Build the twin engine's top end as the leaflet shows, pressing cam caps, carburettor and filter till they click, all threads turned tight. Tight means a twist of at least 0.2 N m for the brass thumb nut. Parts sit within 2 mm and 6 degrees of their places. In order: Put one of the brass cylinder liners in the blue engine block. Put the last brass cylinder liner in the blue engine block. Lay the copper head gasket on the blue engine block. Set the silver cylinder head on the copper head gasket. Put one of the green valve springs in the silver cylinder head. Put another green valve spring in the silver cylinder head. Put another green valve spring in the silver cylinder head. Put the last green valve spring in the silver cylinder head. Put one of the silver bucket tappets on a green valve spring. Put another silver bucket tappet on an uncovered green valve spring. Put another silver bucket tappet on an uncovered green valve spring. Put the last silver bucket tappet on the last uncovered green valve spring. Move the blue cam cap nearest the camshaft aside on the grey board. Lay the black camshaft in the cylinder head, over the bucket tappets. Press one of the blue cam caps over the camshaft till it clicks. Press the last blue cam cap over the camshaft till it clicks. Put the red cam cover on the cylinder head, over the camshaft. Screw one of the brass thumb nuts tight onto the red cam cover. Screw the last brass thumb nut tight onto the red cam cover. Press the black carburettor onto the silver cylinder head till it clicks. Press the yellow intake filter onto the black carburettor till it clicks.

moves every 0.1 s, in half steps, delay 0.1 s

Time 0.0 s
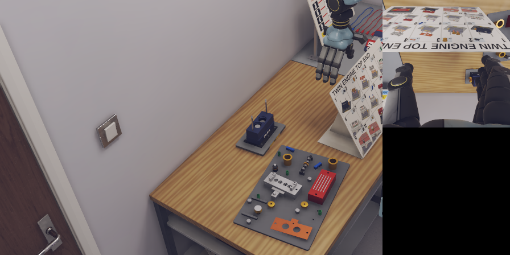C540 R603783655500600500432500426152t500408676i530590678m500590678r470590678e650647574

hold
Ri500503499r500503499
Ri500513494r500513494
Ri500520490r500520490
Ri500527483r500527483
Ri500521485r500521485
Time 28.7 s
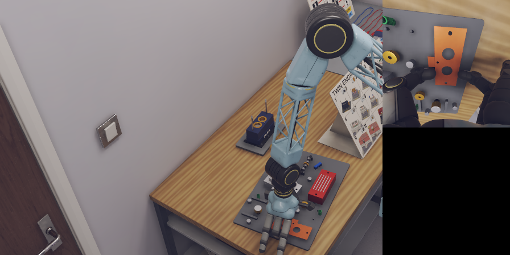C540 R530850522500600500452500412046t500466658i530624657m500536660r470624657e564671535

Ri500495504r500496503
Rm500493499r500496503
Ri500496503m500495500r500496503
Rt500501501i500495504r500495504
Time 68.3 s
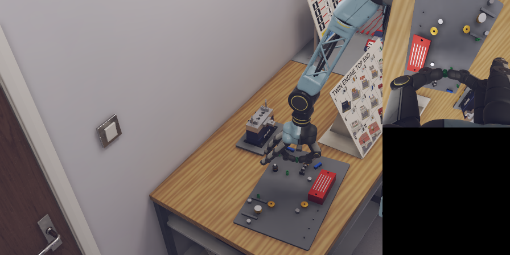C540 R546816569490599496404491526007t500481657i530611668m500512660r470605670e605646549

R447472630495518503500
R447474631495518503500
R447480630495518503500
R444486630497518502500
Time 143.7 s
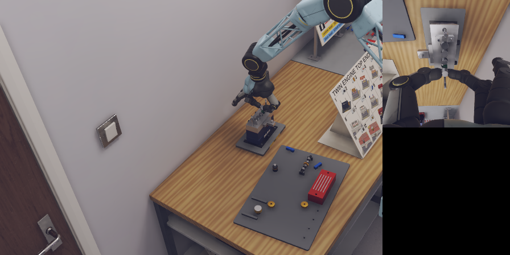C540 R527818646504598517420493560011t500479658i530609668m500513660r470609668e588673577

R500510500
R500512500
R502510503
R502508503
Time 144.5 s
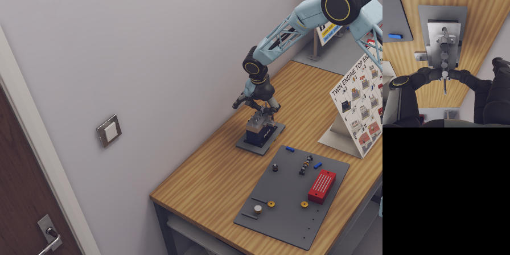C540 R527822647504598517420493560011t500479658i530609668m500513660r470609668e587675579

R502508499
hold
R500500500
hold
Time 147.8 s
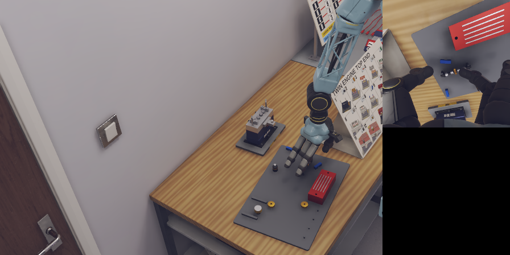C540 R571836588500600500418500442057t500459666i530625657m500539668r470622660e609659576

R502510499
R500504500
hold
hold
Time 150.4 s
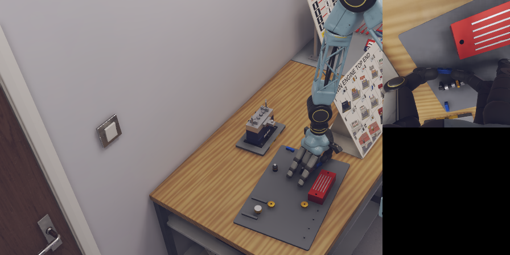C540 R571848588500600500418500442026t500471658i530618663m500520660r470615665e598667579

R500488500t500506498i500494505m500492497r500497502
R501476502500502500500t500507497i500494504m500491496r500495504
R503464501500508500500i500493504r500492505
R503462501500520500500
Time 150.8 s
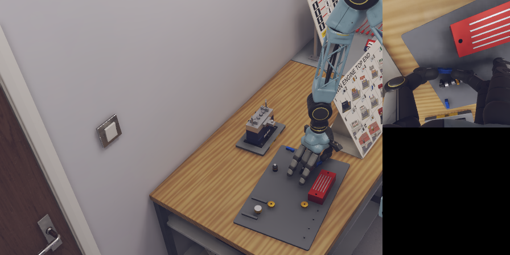C540 R572845588500600500418500443026t500471658i530610669m500520660r470612668e600665578

R503470501501536502500i500494504r500495503
R505480502501552502500i500493504r500494503
R508484502500562500500
R513488502500564500500i500497501r500495503
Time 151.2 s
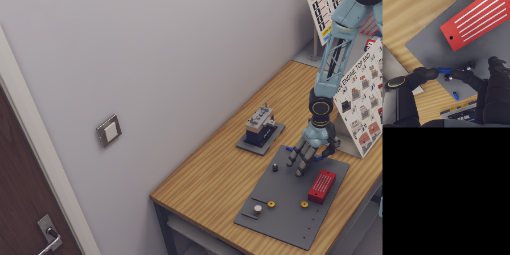C540 R572839589499600501405499468026t500471658i530601674m500520660r470603673e604660574

R516494505501566502500i500498501r500495502
R518502504501566502500i500497501
R517508506501566502500
R516512505501564502500i500497501r500497501
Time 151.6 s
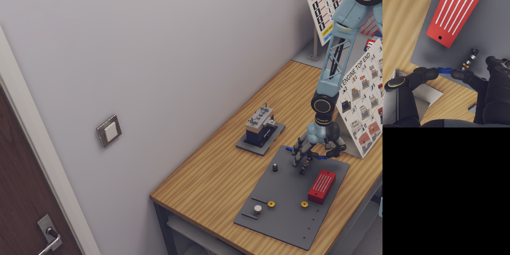C540 R575838589499600501401498514026t500471658i530597675m500520660r470597675e603658571

R515514503501564502500
R514514501501566502500
R514514504501566502500
R511514503499560503500
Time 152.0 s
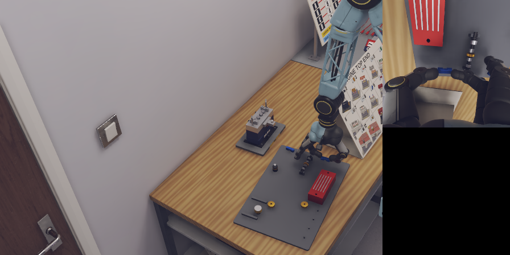C540 R578841590498600503418497557026t500471658i530596676m500520660r470595676e599659570

R508512502499550503500
R508512502501536502500
R508512502501520502500
R508512502500510500500
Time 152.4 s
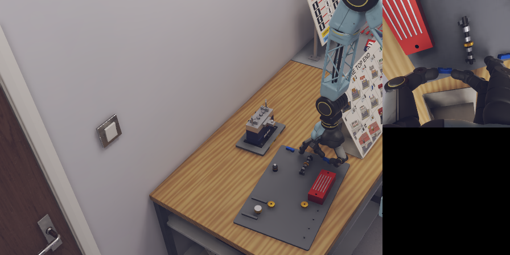C540 R580844591497600503440496580026t500471658i530596676m500520660r470595676e597661570

R508508502
R503504501
hold
R500500500
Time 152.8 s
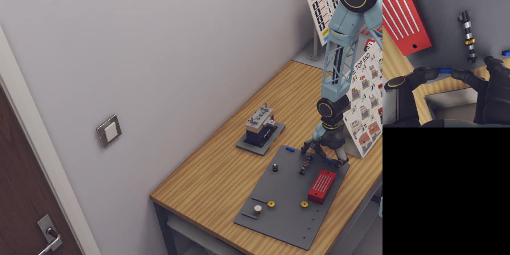C540 R581845591498600503442496581026t500471658i530596676m500520660r470595676e597662572

hold
hold
hold
hold
R500504500
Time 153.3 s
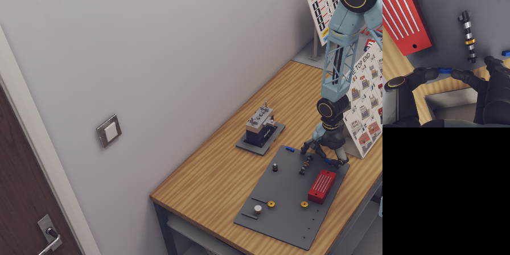C540 R581845591498600503442496581026t500471658i530596676m500520660r470595676e597663572

R500508500
R502512499
R501510497
R501508497
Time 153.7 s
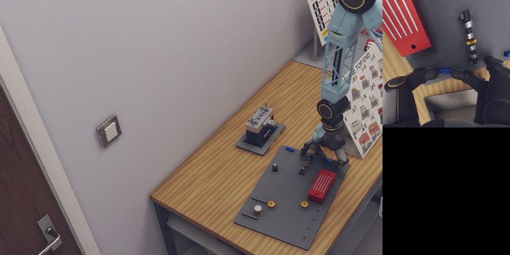C540 R581847591498600503442496581026t500471658i530596676m500520660r470595676e596664573

hold
R500504500
hold
hold
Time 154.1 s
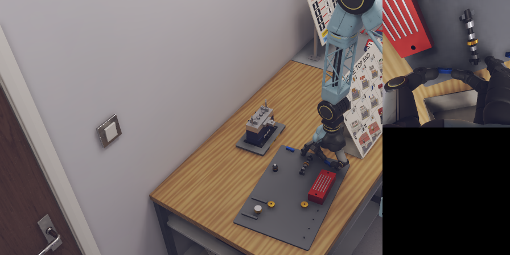C540 R581848591497600504442495581026t500471658i530596675m500520661r470595676e595664574

Rt500505498m500493497
R500500500t500502499m500497499
R500498500t500499500i500501500m500501500
R500496500i500501500
R500490500t500498500i500499500
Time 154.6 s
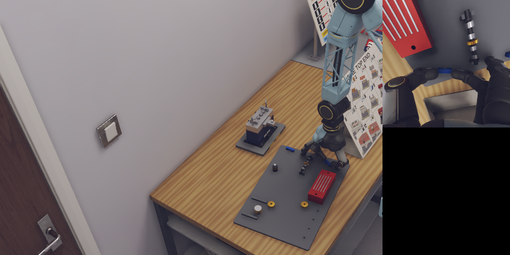C540 R581847591497600504442495581026t500471658i530597675m500520661r470595676e596664573

R500482500t500498500i500499500m500502500
R498470501t500496500i500512493m500507500r500513493
R496464500t500494500i500517491m500510500r500520489
R484466500500498500500t500495500i500516490r500518490
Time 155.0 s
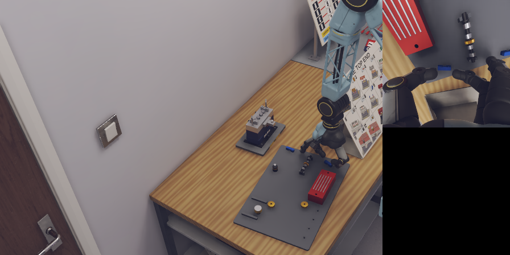C540 R581843591497600503442496581033t500468658i530603672m500525661r470601673e597662571

R469476499500490500500t500498500i500515489r500514490
R444488499500470500500t500501500i500512490r500511491
R427498497501452502500m500501499r500509493
R429504496501448502500i500505496
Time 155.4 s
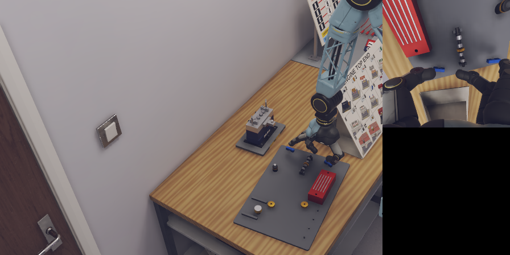C540 R573839591497600503432495573042t500466658i530621660m500531661r470620660e598658566

R442508498501458502500i500502499r500502498
R459508500501474502500i500502499
R469506499501486502500r500501499
R481504499r500503497
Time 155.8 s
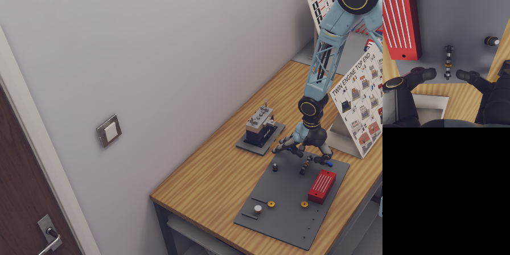C540 R562840590495600503415494553042t500466658i530625657m500532660r470621661e594661567

Rr500503497
R498500501r500504496
R500500500
Rr500505496
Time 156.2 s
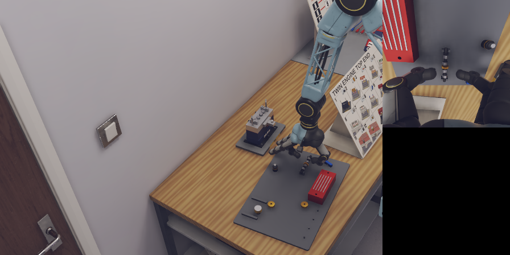C540 R560840590495600503415494552042t500466658i530625657m500532660r470620661e593662567

hold
hold
R500510500t500503500m500499500
R500520500t500506500m500495500
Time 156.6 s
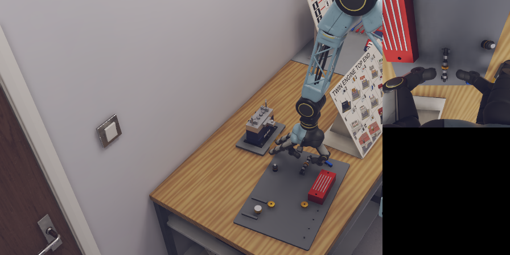C540 R560841590495600503415494552042t500467658i530625657m500532660r470625657e593662567

R500532500
R501534502t500504500m500495500
R500530500t500503500m500495500
R500522500m500495500
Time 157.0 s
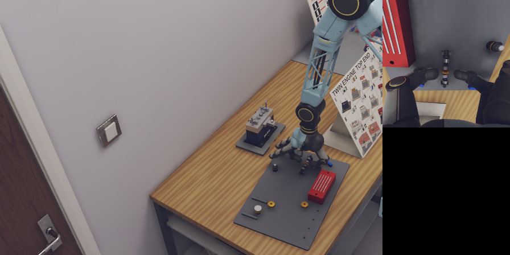C540 R560847590495600503415494552031t500472658i530625657m500526660r470625657e589666569

R500514500t500503500m500495500
Rt500503500m500495500
R500502500t500504500m500495500
Rt500504500m500495501
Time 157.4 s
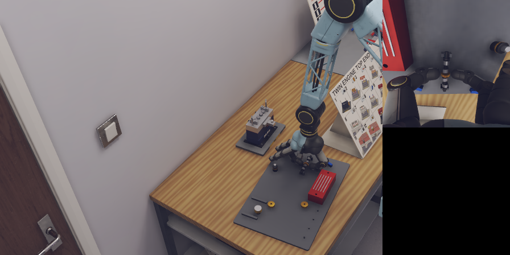C540 R560849590495600503415494552022t500475658i530625657m500520660r470625657e587668571

Rt500504499m500495500
Rt500504500m500495500
R500500500t500501500m500500499
Rt500500499i500499501m500497498r500499501
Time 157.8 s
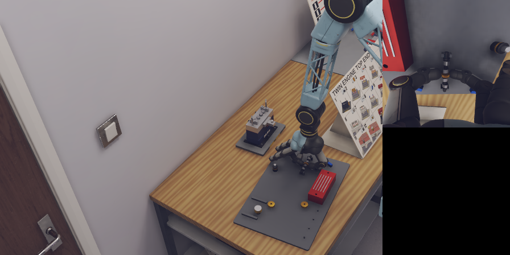C540 R560849590495600503415494552014t500478658i530625657m500516661r470625657e587668571

Rt500502498i500495504m500494497r500495505
Ri500491507r500493506
Rt500504498m500494497r500491508
Ri500492506m500494498r500491507
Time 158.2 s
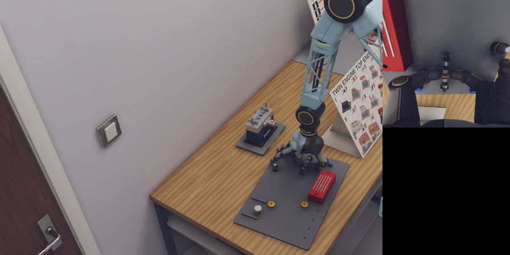C540 R560849590495600503415494552014t500478658i530618662m500515660r470618663e587668571

Ri500492506r500493505
Ri500492505r500494504
Ri500492505
Ri500492505r500496503
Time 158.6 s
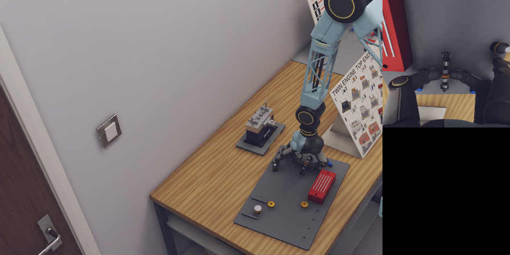C540 R560849590495600503415494552013t500478658i530609669m500515660r470610669e587668571

Ri500492505r500495503
Ri500492505r500496502
R502500499i500492505r500499501
R502494499i500493504m500494497r500496502
R502482499i500494503
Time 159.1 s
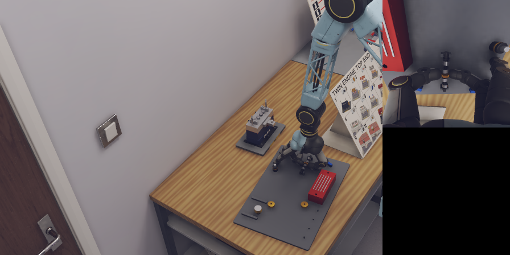C540 R560849590494600503415493552013t500478658i530605672m500515660r470607671e587668571

R500464500
R499444503i500497501r500496502
R495422507i500497501r500496502
R490402515500502500500i500496501r500496502
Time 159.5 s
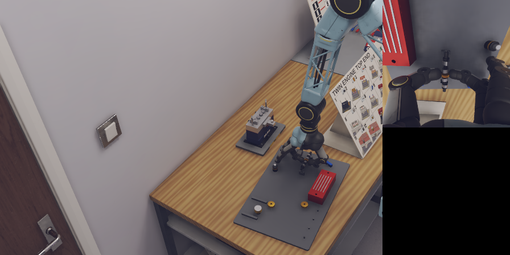C540 R560843590495600503415494552013t500478658i530599675m500515660r470602673e591663568

R479388528e574438463
R467386544499502498500r500497501
R454396565499504498500
R441410579
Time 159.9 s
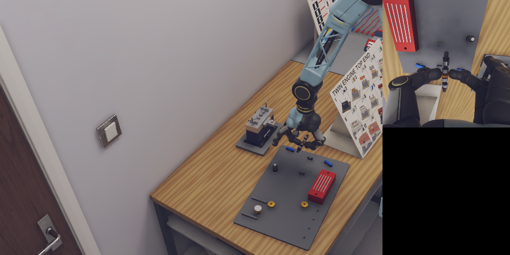C540 R557822595495600504415493553013t500478658i530594676m500515660r470598675e605651560

R432432591500504500500r500498501
R425452599
R422476606500502500500
R418494608500502500500
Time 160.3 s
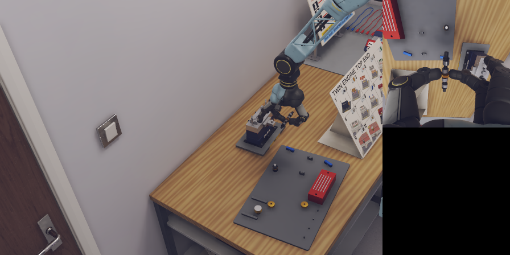C540 R544807612495600503417494555013t500478658i530595676m500515660r470595676e607651562

R421512608500504500500
R424526602
R443532578
R462530551
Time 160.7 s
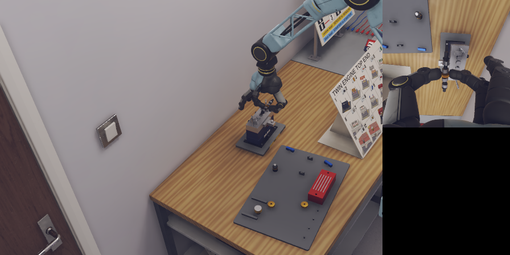C540 R528808634496600502418495557013t500478658i530595676m500515660r470595676e597664575

R481520524
R491512509
R499506503
hold
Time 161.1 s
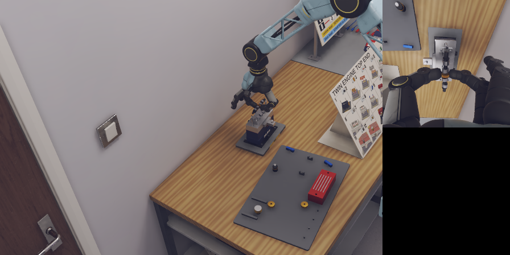C540 R523813641496600502418495557013t500478658i530595676m500515660r470595676e593671580

R502502499
R500500500501502502500
R500500500
hold
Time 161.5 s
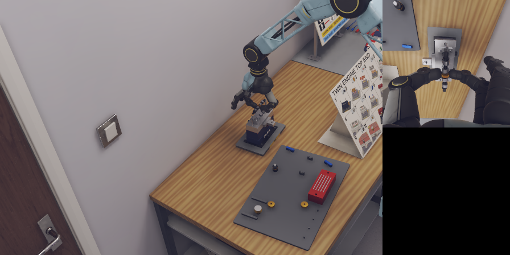C540 R523813641495600503418494557013t500478658i530595676m500515660r470595676e593671580

hold
R500502500499500498500
R499506498498500497500
R497510499497502495500
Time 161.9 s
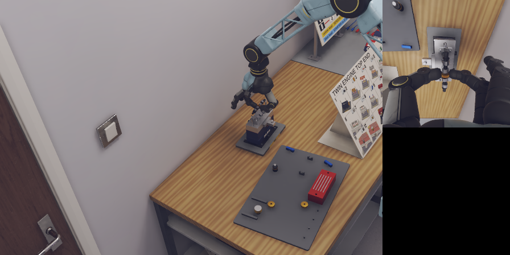C540 R523813641495600503418494557013t500478658i530595676m500515660r470595676e593671580

R497512499
R500512500
R502512499
R500510500
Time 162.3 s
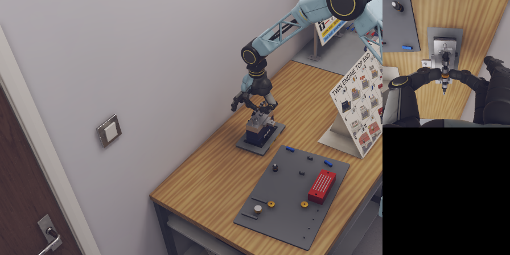C540 R522816641497600502419497558013t500478658i530595676m500515660r470595676e591673580

R500510500
R500510500
R502510499
R500510500
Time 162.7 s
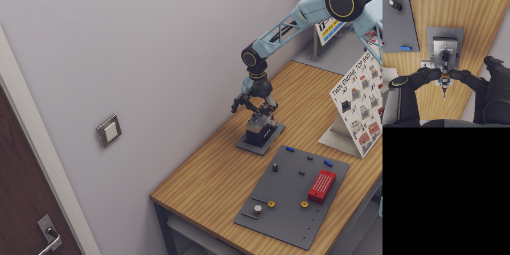C540 R523818641497600502419497558013t500478658i530595676m500515660r470595676e590674581

R500510500
R500512500
R500512500
R500510500
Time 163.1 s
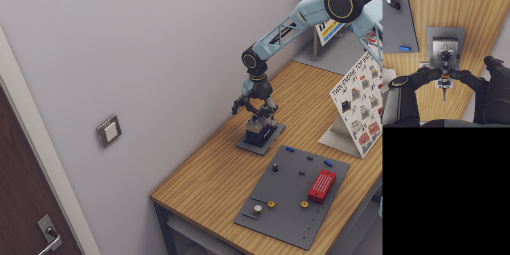C540 R523820641497600502419497558013t500478658i530595676m500515660r470595676e590675582

R500510500
hold
R500498500
hold
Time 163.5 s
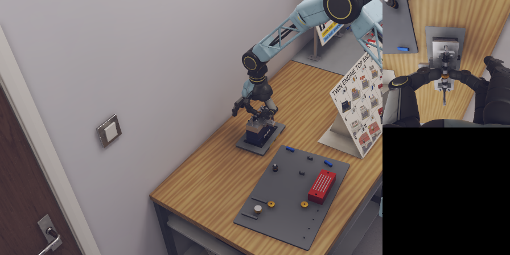C540 R523822641497600502419497558013t500478657i530595676m500515660r470595676e589676582

hold
R500500500
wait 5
R501502502
hold
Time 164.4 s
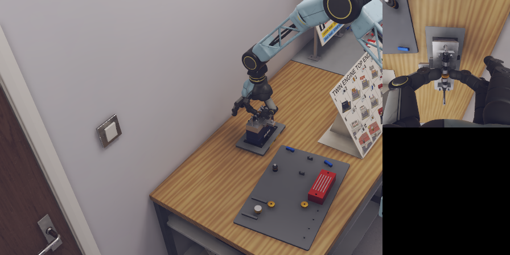C540 R523822641497600502419497558013t500478658i530595676m500515660r470595676e589676582

hold
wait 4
R501500502
hold
hold
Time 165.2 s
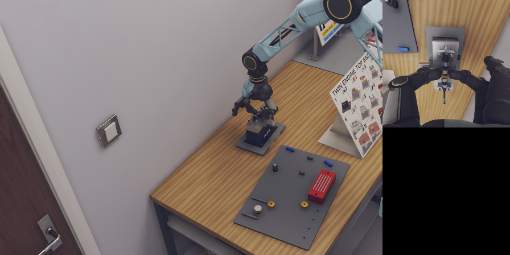C540 R523822641497600502419497558013t500478658i530595676m500515660r470595676e589676582

R500500500
R501500502
hold
R501502502
hold
